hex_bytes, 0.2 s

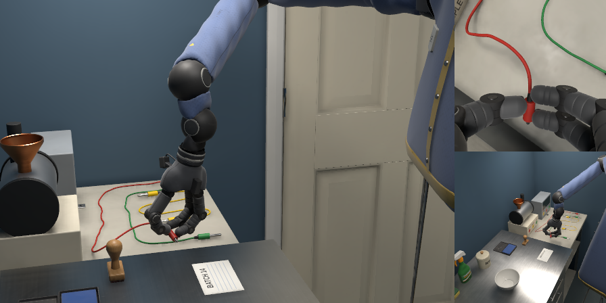R -134 642 1412, -27 96 3, 73 18 66, 4, tips 0 -15 159, 15 10 160, -15 13 161. Base. Camera 710, 0 31 95, 100 1 0

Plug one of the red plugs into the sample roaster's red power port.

85D7288318F8878C1DFFF8008097F08007E67F08007F47F4800800800
